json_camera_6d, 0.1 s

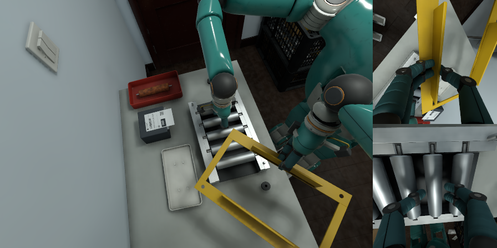R 132 -25 743, 12 34 93, -25 -90 36, 36, tips 0 -27 145, 12 26 146, -12 26 147. L 264 105 516, -12 68 72, -59 54 -61, 1, tips 0 10 145, 12 -8 146, -12 -8 146. Base. Camera 1547, -13 -41 -90
{"right": {"position": [0.132, -0.025, 0.743], "rotation": [-0.960, 0.277, 0.027, -0.249, -0.898, 0.362], "gripper": 0.036, "thumb": [0.000, -0.027, 0.145], "index": [0.012, 0.026, 0.146], "middle": [-0.012, 0.026, 0.147]}, "left": {"position": [0.264, 0.105, 0.516], "rotation": [0.802, 0.495, -0.334, -0.585, 0.539, -0.606], "gripper": 0.001, "thumb": [0.000, 0.010, 0.145], "index": [0.012, -0.008, 0.146], "middle": [-0.012, -0.008, 0.146]}, "base": [0.000, 0.000, 0.000]}

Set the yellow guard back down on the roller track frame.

{"right": {"position": [0.126, -0.042, 0.720], "rotation": [-0.954, 0.299, 0.015, -0.274, -0.891, 0.363], "gripper": 0.037, "thumb": [0.000, -0.027, 0.145], "index": [0.012, 0.027, 0.146], "middle": [-0.012, 0.027, 0.147]}, "left": {"position": [0.264, 0.105, 0.514], "rotation": [0.802, 0.495, -0.334, -0.584, 0.532, -0.614], "gripper": 0.000, "thumb": [0.000, -0.022, 0.123], "index": [0.012, 0.013, 0.135], "middle": [-0.012, 0.013, 0.137]}, "base": [0.000, 0.000, 0.000]}
